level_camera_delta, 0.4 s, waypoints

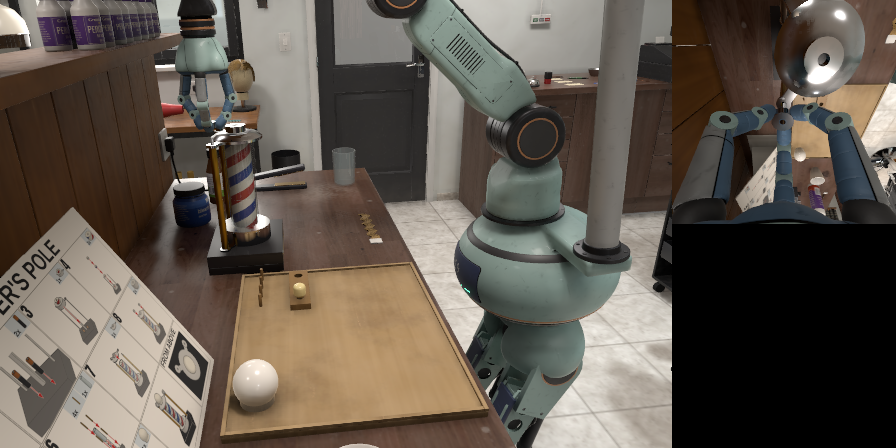R -239 189 955, 0 100 0, 91 0 -42, 19, tips 0 -19 146, 15 8 146, -14 8 146. Base. Camera 494, -1 39 92, 100 3 0

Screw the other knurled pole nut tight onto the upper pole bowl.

R501510500502479501485t500512495i486491492m513492493 B500500500
